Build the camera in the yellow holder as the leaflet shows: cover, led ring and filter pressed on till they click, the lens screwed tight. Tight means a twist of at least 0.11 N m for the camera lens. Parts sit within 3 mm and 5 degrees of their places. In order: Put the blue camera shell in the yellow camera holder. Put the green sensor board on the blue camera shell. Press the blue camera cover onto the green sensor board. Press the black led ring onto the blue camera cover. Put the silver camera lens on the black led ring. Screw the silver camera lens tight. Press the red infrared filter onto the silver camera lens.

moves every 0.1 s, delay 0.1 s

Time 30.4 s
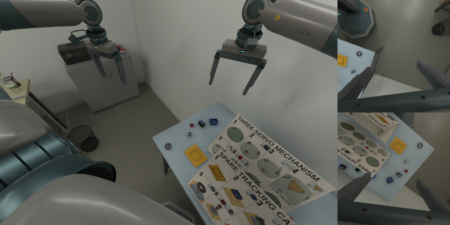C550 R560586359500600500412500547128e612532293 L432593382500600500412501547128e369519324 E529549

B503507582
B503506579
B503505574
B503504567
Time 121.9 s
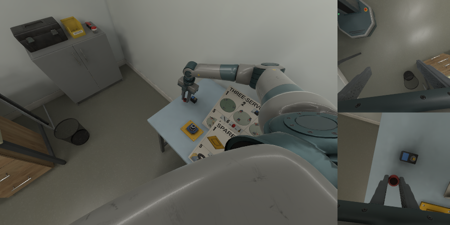C558 R529677388500600501581501441029e600588349 L336590267500600500410500456128e346516182 E475557

R513463423499474500500
R514479414499473500500
R515492409499472500500e532490481
R515500408498473500500
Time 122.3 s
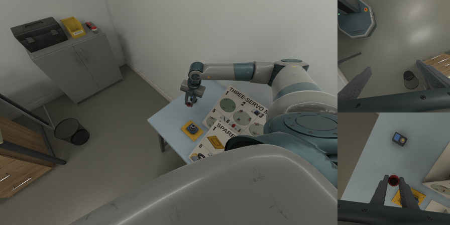C558 R533670367500600502593501462029e613583344 L336590267500600500410500456128e346516183 E475557

R514507414498478500500
R512512424498483500500
R509518445
R505520466
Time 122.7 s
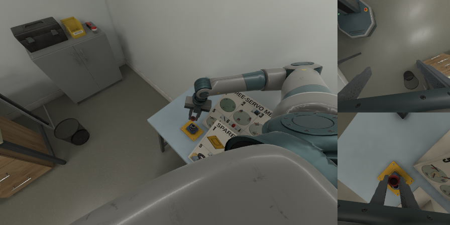C558 R536673343500600500598500482029e619583339 L336590267500600500410500456128e346516183 E475557

R503516484
R501510493500499500500
hold
hold
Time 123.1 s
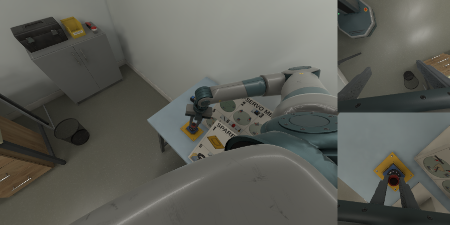C558 R537677339500600500599500484029e619586338 L336590267500600500410500456128e346516183 E475557

hold
hold
R501501499
R501503500500502500500
R501505500500510500500
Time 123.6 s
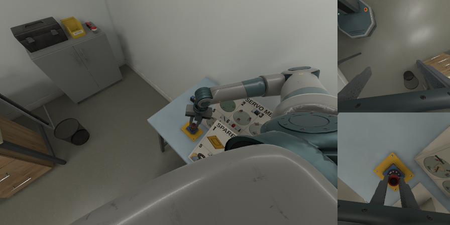C558 R537678339500600500599500484029e619586338 L336590267500600500410500456128e346516183 E475557

R501506500500519500500
R501505499500527500500
R502504499500529500500e499504498
R502502499500522500500
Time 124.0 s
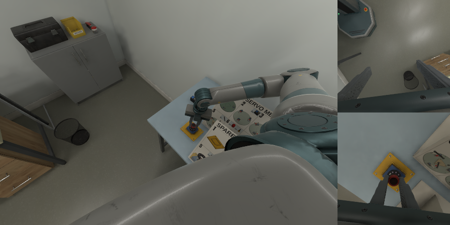C558 R537679339500600500592500462029e619588337 L336590267500600500410500456128e346516183 E475557

R501501500
hold
R501500499500502500500
R501499499
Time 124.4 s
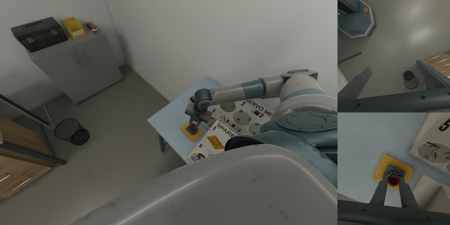C558 R537680339500600500588500452029e619588337 L336590267500600500410500456128e346516183 E475557

hold
hold
R500503500
R500506500
R500509499
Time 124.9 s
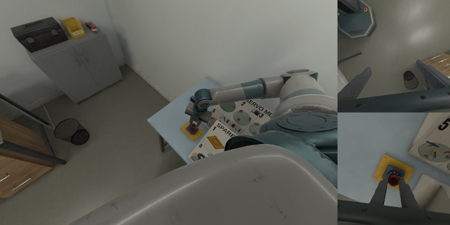C558 R537681339500600500587500451029e618588337 L336590267500600500410500456128e346516183 E475557

R501509499
hold
hold
R501504499
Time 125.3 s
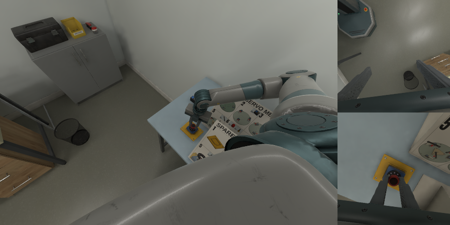C558 R537681340500600500587500451029e618589337 L336591268500600500410500456128e346516184 E475557

R501501499
R501500499
hold
hold
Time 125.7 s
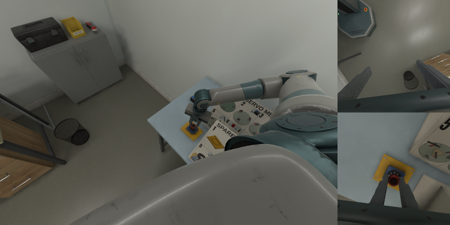C558 R537681339500600500587500451029e618588337 L336590267500600500410500456128e346516183 E475557

hold
R501501499500500500514
hold
hold
hold
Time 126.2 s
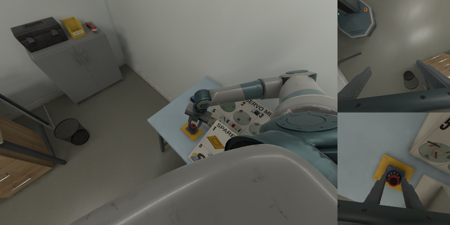C558 R537681339500600500587500451043e618589337 L336590267500600500410500456128e346516183 E475557

R501497499
R501489499
R501478500
R501462500
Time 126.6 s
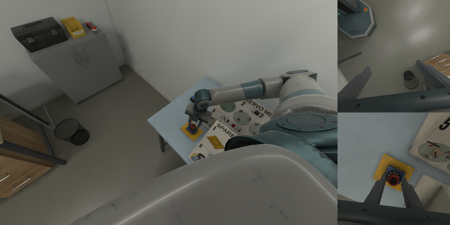C558 R537679339500600500587500451043e619588337 L336590267500600500410500456128e346516183 E475557

R501448500
R500442499
R501443499e505473507
R501453499500500500500e503478506
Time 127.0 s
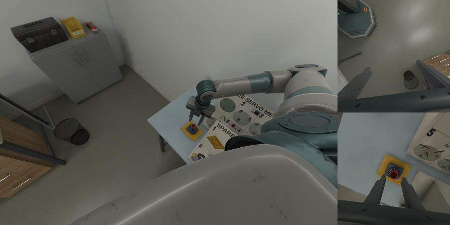C558 R537661340500600500587500451043e621581338 L336590267500600500410500456128e346516183 E475557

R501464499
R501478499
hold
hold
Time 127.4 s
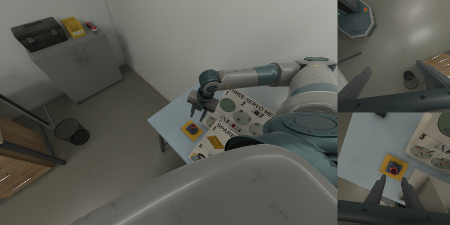C558 R537654339500600500587500451043e622576339 L336590267500600500410500456128e346516183 E475557

hold
hold
hold
hold
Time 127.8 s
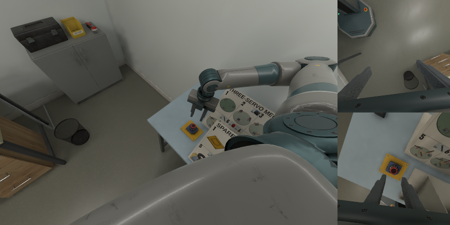C558 R537653339500600500587500451043e622576339 L336590267500600500410500456128e346516183 E475557

hold
hold
hold
hold
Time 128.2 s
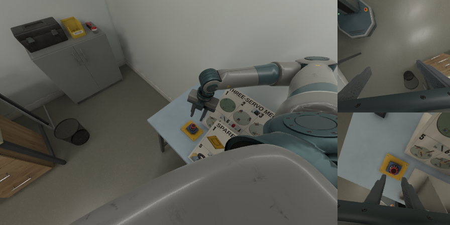C558 R537653339500600500587500451043e622576339 L336590267500600500410500456128e346516183 E475557

done
